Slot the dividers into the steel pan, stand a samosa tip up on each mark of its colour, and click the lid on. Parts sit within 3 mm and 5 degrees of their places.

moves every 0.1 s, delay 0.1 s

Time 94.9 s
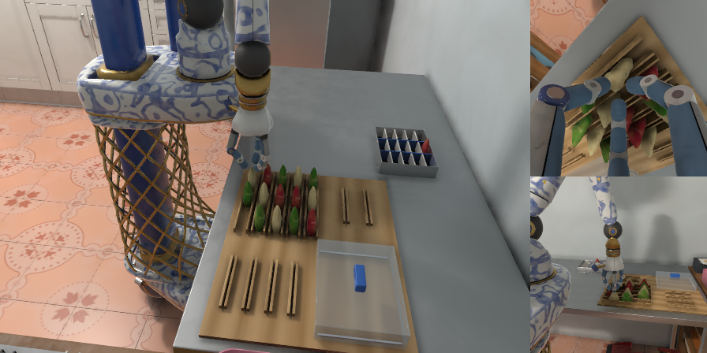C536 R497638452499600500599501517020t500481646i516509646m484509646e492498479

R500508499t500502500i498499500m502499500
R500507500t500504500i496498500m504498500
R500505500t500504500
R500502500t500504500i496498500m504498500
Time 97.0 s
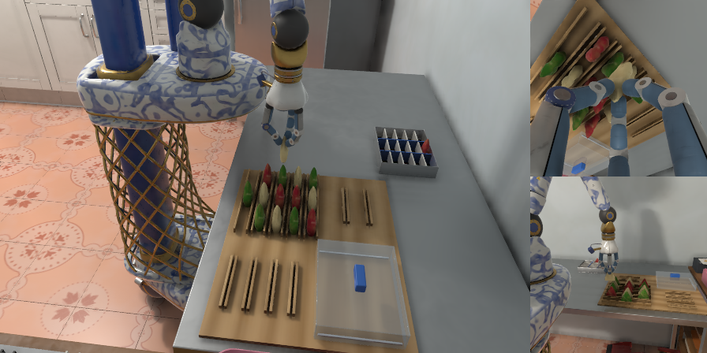C536 R518624459500600499599500516010t500486646i511507646m490506646e499492498

R556500519501499498500
R556499519
R556499519501499498500
R556500520
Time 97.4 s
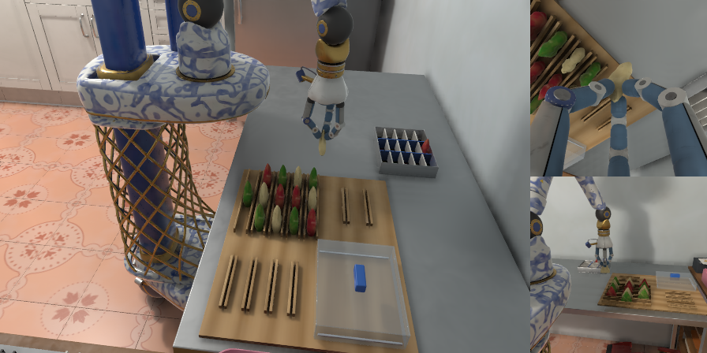C536 R542624467501600500599499517009t500486646i511507646m490506646e509497503

R555500519
R555500519501499499500
R556500519501499498500
R556500519
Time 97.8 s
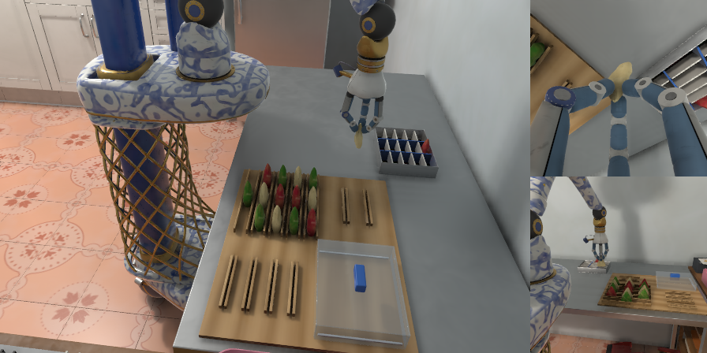C536 R566624475502600501598498518009t500486646i511507646m490506646e519503508

R555499519500499498500e524524513
R555499519
R555500519500499498500
R551501517501499498500
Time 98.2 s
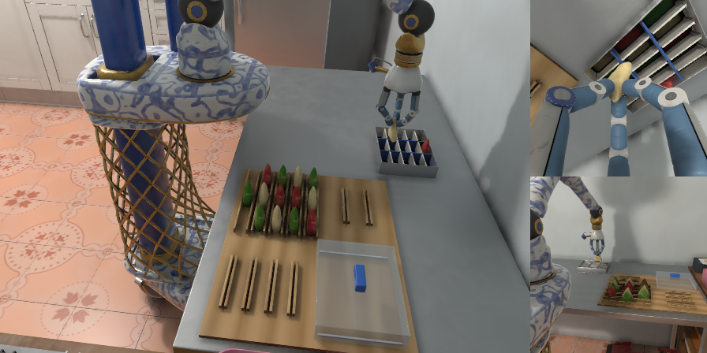C536 R589624483503600501598497519009t500486646i511507646m490506646e530514513

R536505512
R520509507
R508507502
Rt500504498i497496498m502497499
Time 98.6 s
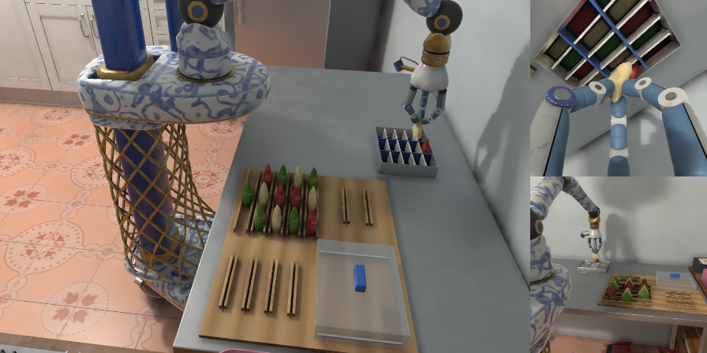C536 R605626488504600502598496520009t500486646i511507646m490506646e537524514

hold
R500499500
R500501500
R500507500
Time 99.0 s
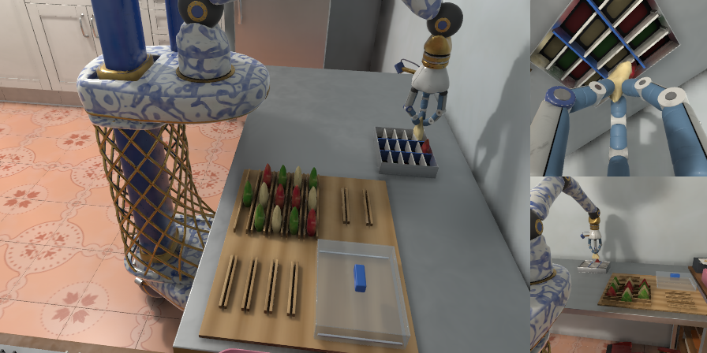C536 R606627488504600502598495520009t500486646i511506646m490506646e537525514

R500515500
R501525500501501501500
R501531500
R500528500
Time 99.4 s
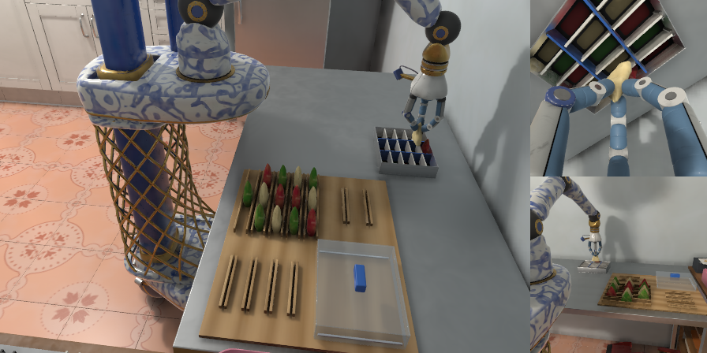C536 R606633488504600503598496519009t500486646i511506646m490506646e539528513

R500520500
R499512500
R500506499t500503499i497497498m501498499
R500502500t500501500i499499500m500499500
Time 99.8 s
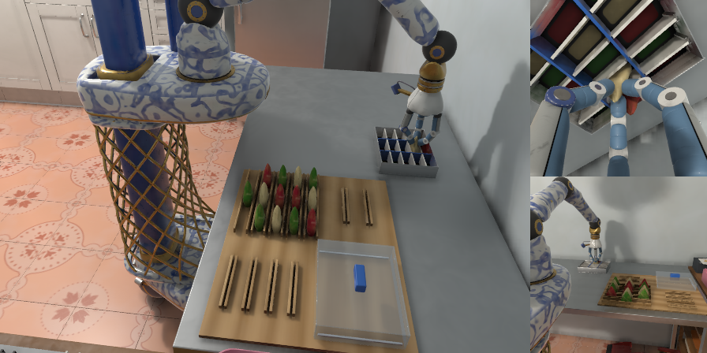C536 R606643488503600503598496519009t500486646i511506646m490506646e542534512

R500500500t500499500i501500500m499500500
Rt500499500i501501500m499501500
Rt500498500i502501500m498501500
Ri502501500m498501500
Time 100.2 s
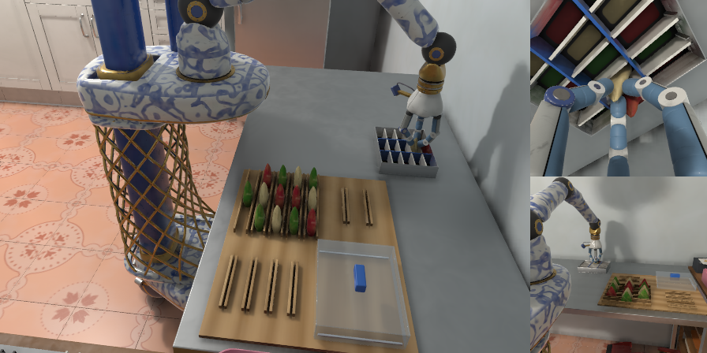C536 R606643488504600503598496519011t500485647i512507647m489506646e542534512

hold
Ri502501500m498501500
Rm498501500
Rm498501500
hold
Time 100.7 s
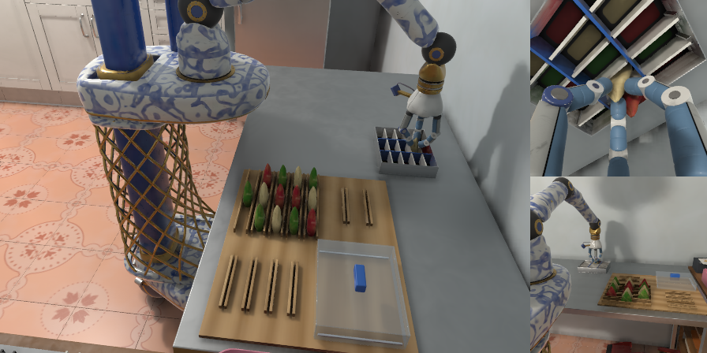C536 R606643488504600503598496519016t500484647i514508647m486508646e542534512

hold
R500492500
R498483499t500499500
R492473497
R483469493t500498500i501501500m499501500
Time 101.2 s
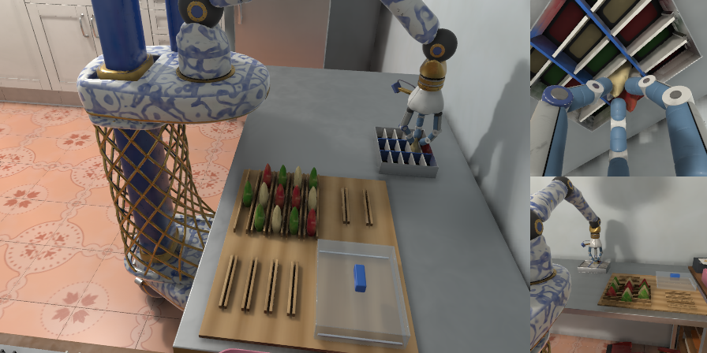C536 R606640488504600503598496519017t500483647i515508647m485508646e541532512

R469477486
R457491480499500501500e482471496
R451499477e482475493
R450500477e482477490
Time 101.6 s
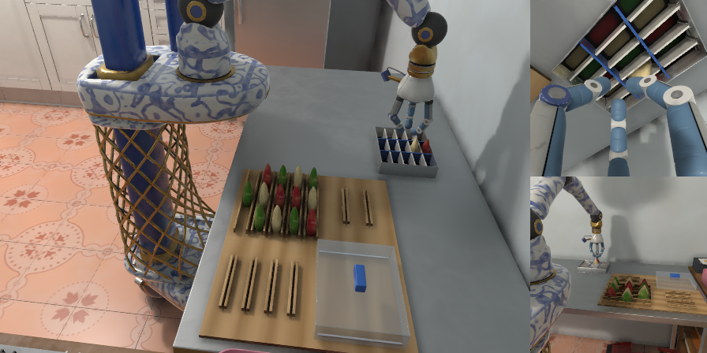C536 R594631483504600503598496519020t500482647i515509647m485509646e534519511

R449500476500499501500
R449500476499499502500
R450500477
R450500477
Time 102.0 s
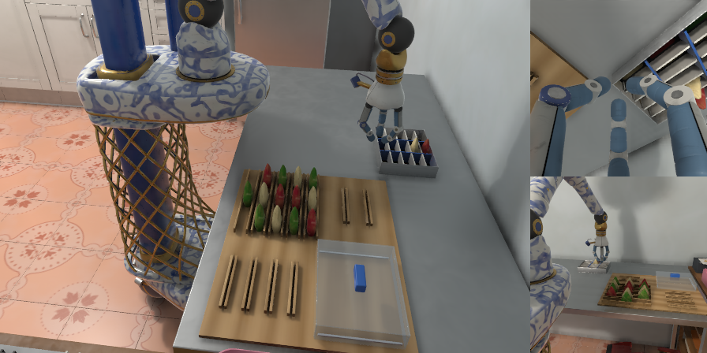C536 R573631473503600502598496520020t500482647i515509647m484509646e525510506

R450500477
R450500477
R450500477499500502500
R450500476
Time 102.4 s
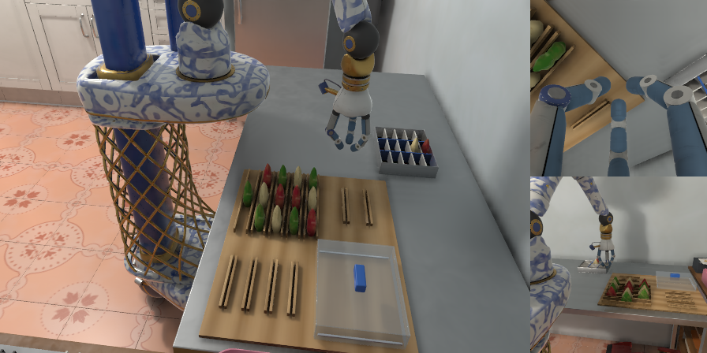C536 R552631464503600502598497520020t500482647i515509647m484509646e516503498

R450500477
R449500477
R449500477499500501500
R450500477
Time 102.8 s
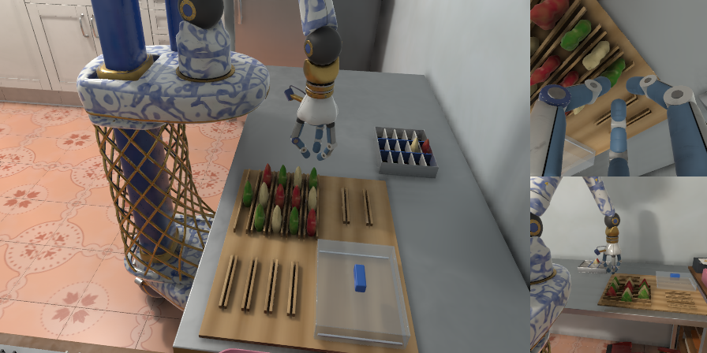C536 R530631454502600501598498520020t500482647i515509647m484509646e506499491

R450499477499499502500
R450499477e481498485
R451500478e481499485
R455501480
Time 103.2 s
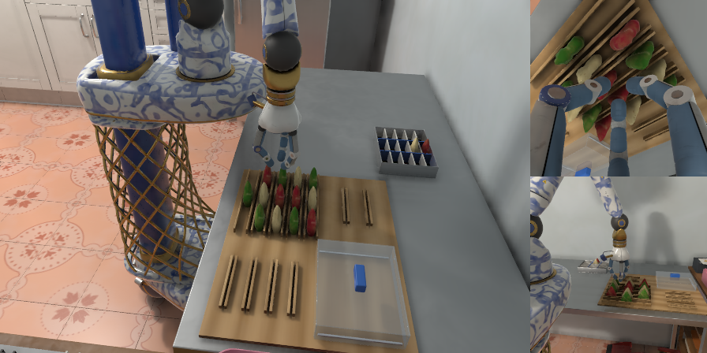C536 R509631445501600500598499521020t500482647i515509647m484509646e497497483

R468506485
R484510492
R495508497
hold
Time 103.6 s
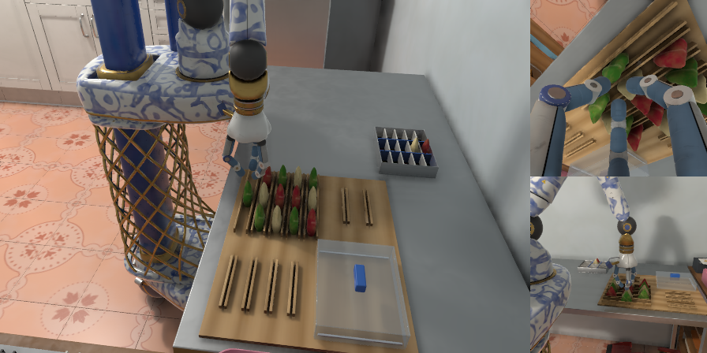C536 R495633439501600500598499521020t500482647i515509647m484509646e490499477

hold
hold
hold
hold
R500505500
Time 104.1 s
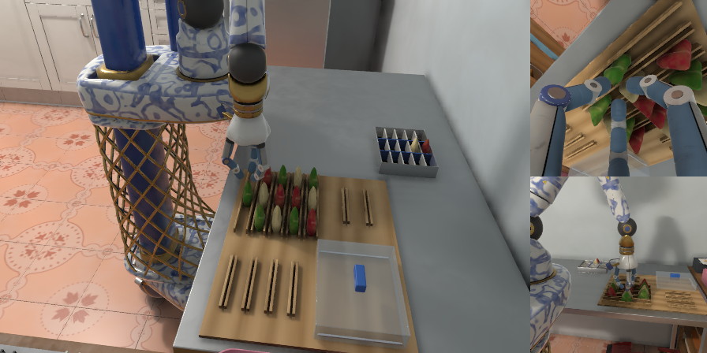C536 R495634438500600500598500521020t500482647i515509647m484509646e491499476

R500510500500501501500
R500512500
R500512500
R499511500
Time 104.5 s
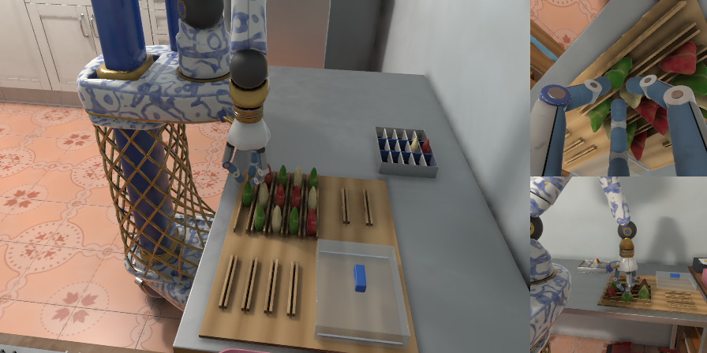C536 R495637438499600500598501520020t500482647i515509647m484509646e492501474

R500509500t500503500i498498500m502499500
R500506500t500505500i496497500m504498500
R500504500t500505500i496497500
Rt500505500i495498500m504498500
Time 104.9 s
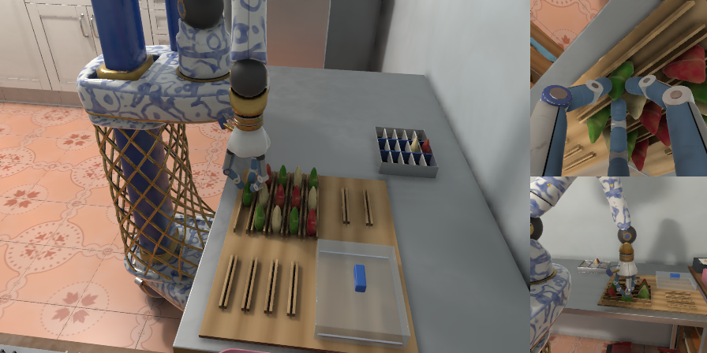C536 R495641438499600500598501520017t500484647i514508647m486508646e492504471

R500501500t500505500i497499500m504498500
Rt500501500i499499500m500499500
Rt500504498i495497497m504497498
Rt500504497i494496496m505497497
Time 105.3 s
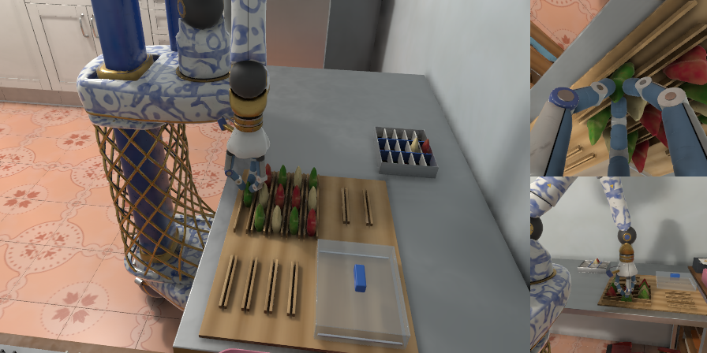C536 R495642438499600500598501520011t500487648i512507647m488507647e492504470

hold
Ri496497498
hold
hold
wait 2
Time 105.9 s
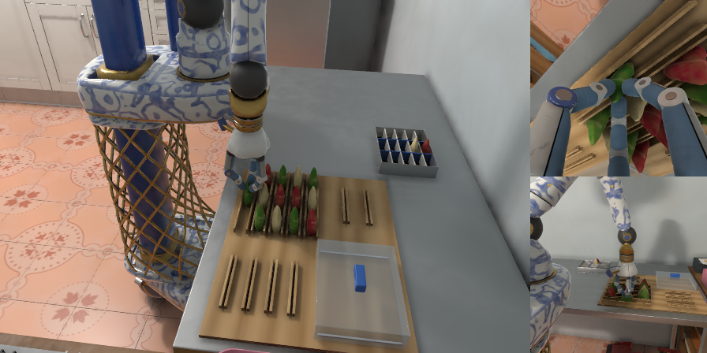C536 R495642438499600500598501520010t500487647i511506647m489507646e492504470

R501501501
hold
R500500501
hold
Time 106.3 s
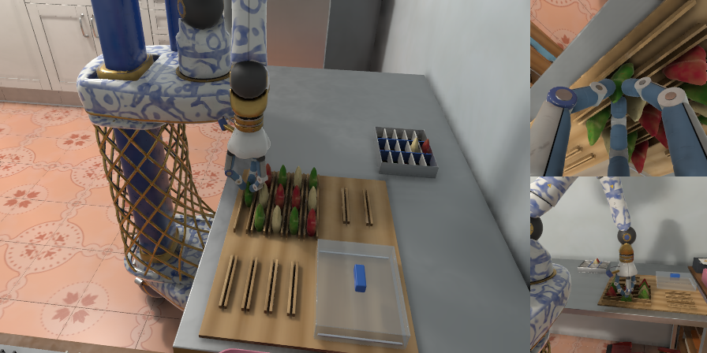C536 R495642438499600500598501520009t500487646i511506646m489507646e492504470

hold
R500492500
R500482500
R502468501
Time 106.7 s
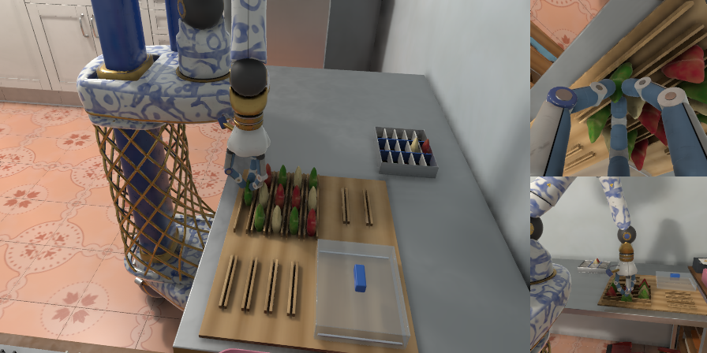C536 R495640438499600500598501520009t500487646i511506647m489507646e492503471

R506459502
R522465506500500499500
R539478511
R551491514
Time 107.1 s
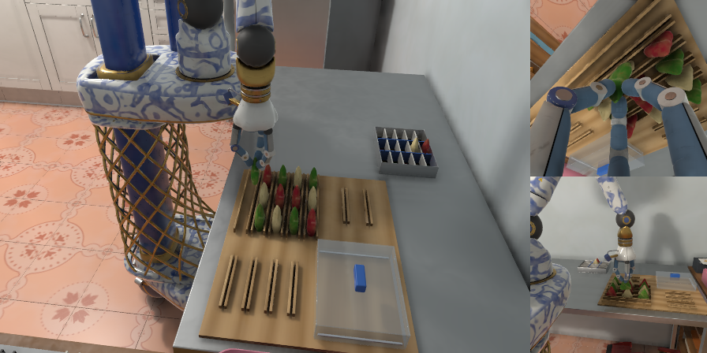C536 R501626440500600499598500520009t500487646i511506647m489507646e491495483

R554497516501500499500
R555500517t500503499i497497498m502497498
R554500516
R555500517501500499500e526509513
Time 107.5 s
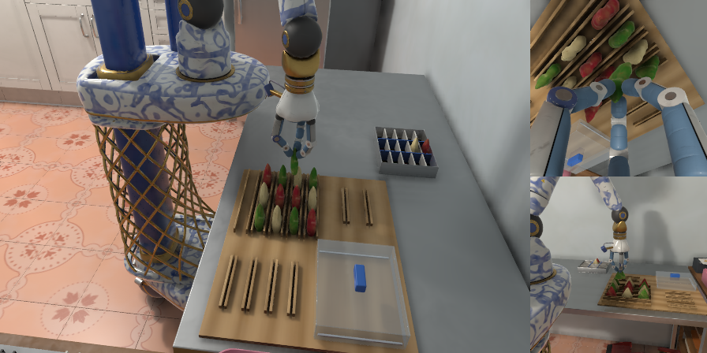C536 R524624447501600500598499520009t500487647i511506647m489506646e500496490

R555500517
R554500517
R554500516500500498500
R554499516
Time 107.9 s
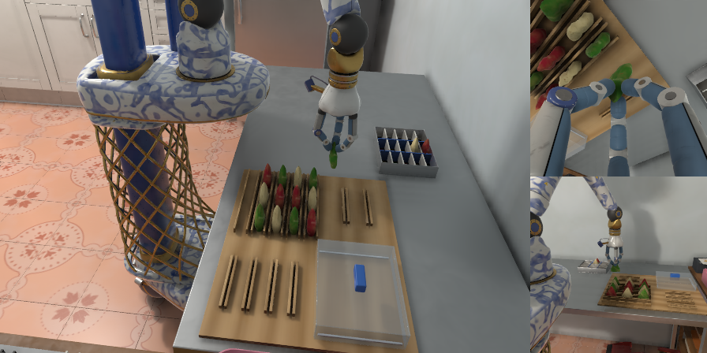C536 R547624454501600501598499520009t500487647i511506646m489506646e511500495

R554499516501500498500t500504498
R554500516i496497498m503498499
R554500516
R554500517500500498500
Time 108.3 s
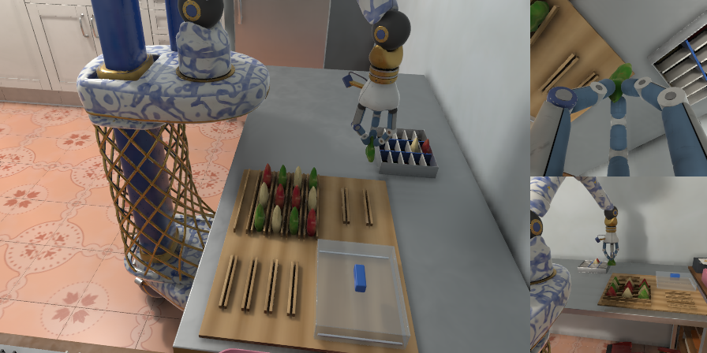C536 R569624460502600502598498520009t500487647i511506646m489506646e520507499

R554499517
R554499516
R553500516501500498500e524530508
R552500516e523533506
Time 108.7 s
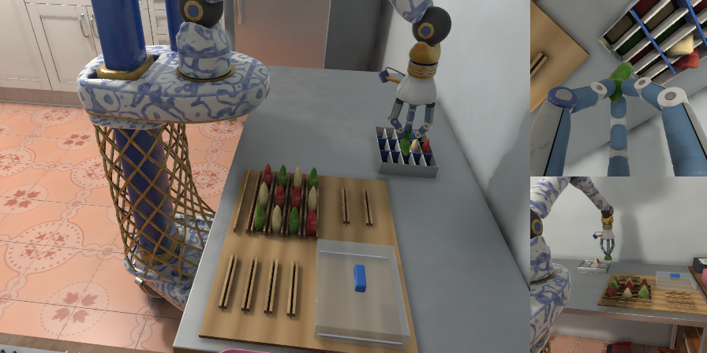C536 R593624467503600502598497520009t500487647i511506646m489506646e530517502

R549501514
R535505509
R519509505
R507506502
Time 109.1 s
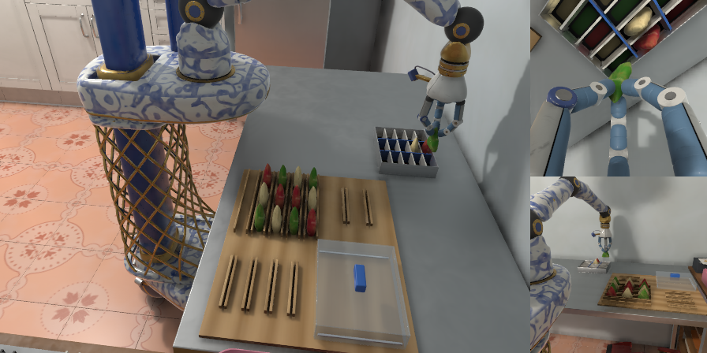C536 R610626472504600502598496520009t500487647i511506646m489506646e539531503

hold
hold
hold
R500500500
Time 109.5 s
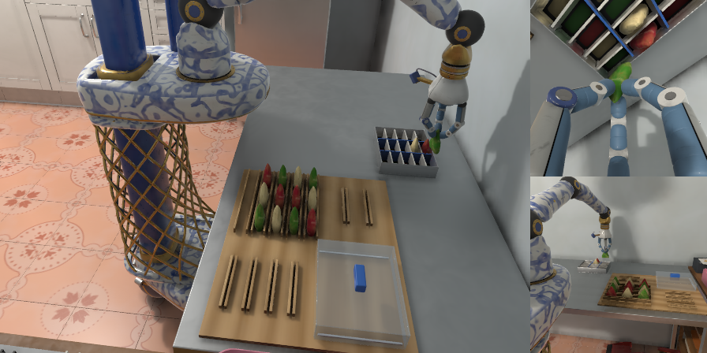C536 R611627472505600502598495520009t500487647i511506646m489506646e540533503

R500501500
R500508500
R500516500500501500500
R500525500
R500530499
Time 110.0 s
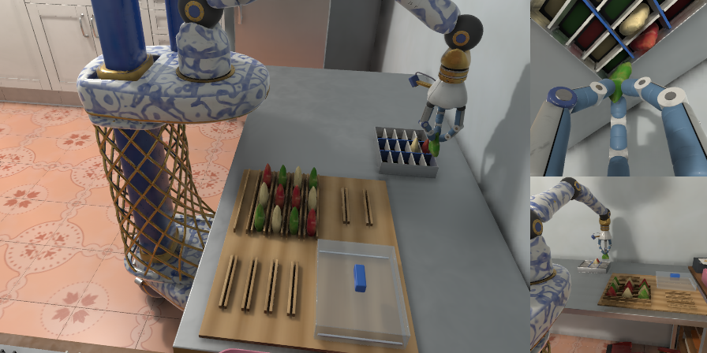C536 R611630472505600502598495519009t500487647i511506646m489506646e541535503

R500527499
R500521499
R500513500
R500506500i498498499m502498499
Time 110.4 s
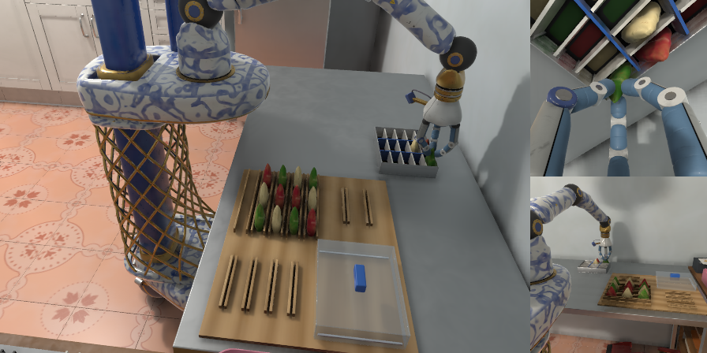C536 R611641472505600502598495519009t500487647i511506646m489506646e543541502

Rt500501500i499499500m501499500
Rt500499500i501500500m499500500
R500500500t500498500i501501500m499501500
Rt500498500i502501500m498501500
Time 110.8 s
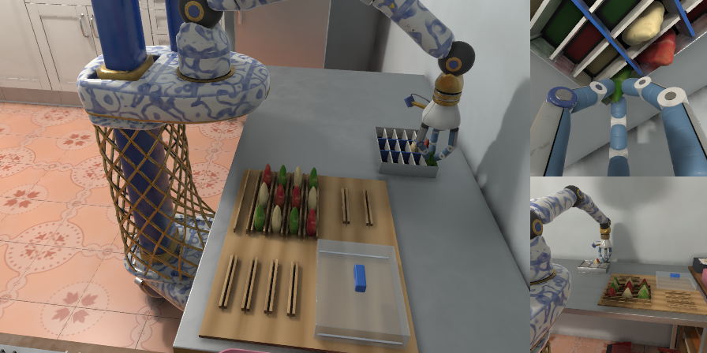C536 R611643472505600502598495519010t500486647i511506647m489507647e543542502

Rt500498500
hold
Ri501501500
hold
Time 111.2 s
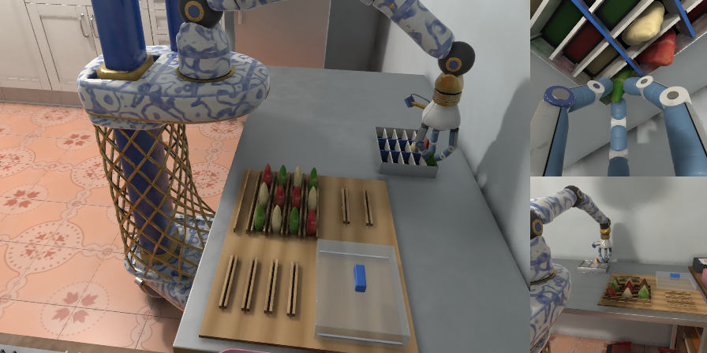C536 R611643472505600502598495519015t500484647i513507647m487508647e543543502

hold
R500491500
R498482500m499501500
R489472499
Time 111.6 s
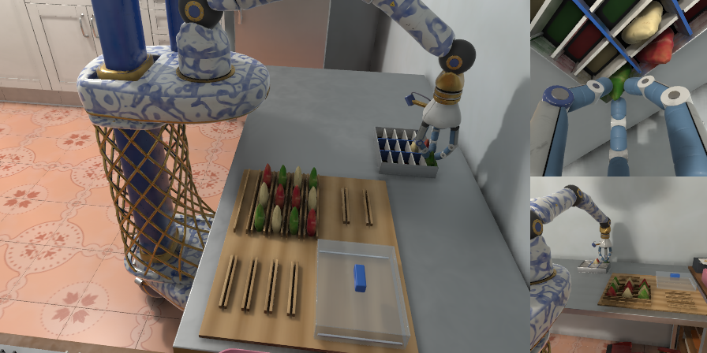C536 R611641472505600502598495519015t500484647i514508647m487508647e543542502

R478469497499500501500t500498500i502501500m498501500
R462478494m498501500
R449491491
R442498490500500501500i501501500
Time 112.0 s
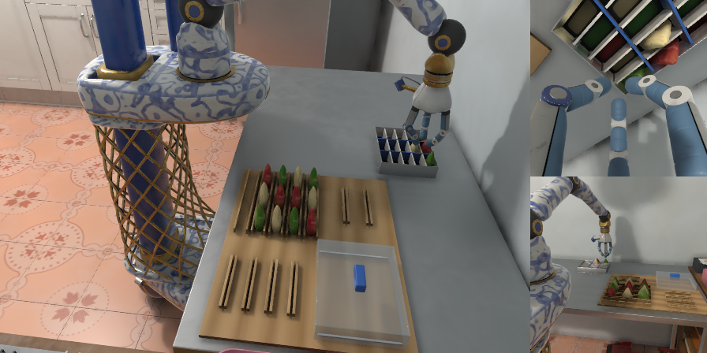C536 R599631470505600501598495519019t500482647i515508647m485509647e537528503

R441500490e478468498
R442500491500500502500
R442500490
R442500490500499502500
